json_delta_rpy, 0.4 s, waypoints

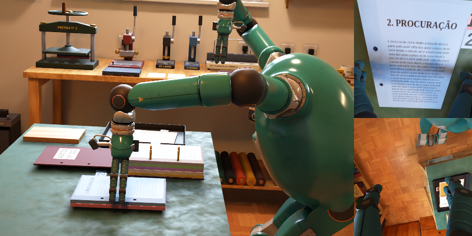R 308 -226 280, 0 0 -100, 0 100 0, 126, tips 0 -75 146, 12 74 147, -12 74 147. L 455 556 28, 1 0 -100, 22 -98 0, 126, tips 0 98 129, 12 -97 132, -12 -98 132. Base. Camera 79 1731 538, 19 -95 -25, -98 -21 5

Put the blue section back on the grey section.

{"right": {"position": {"x": 0.1, "y": 0.2, "z": 0.0}}, "left": {"position": {"x": 0.2, "y": -0.5, "z": -12.9}, "rotation": {"roll": 0.0, "pitch": -0.1, "yaw": 0.0}, "thumb": {"thumb_x": 0.0, "thumb_y": -0.4, "thumb_z": 0.3}, "index": {"index_x": 0.0, "index_y": -0.3, "index_z": -0.2}, "middle": {"middle_x": 0.0, "middle_y": 0.1, "middle_z": 0.1}}, "base": {"forward": 0.0, "left": 0.1, "turn_left": 0.0}}
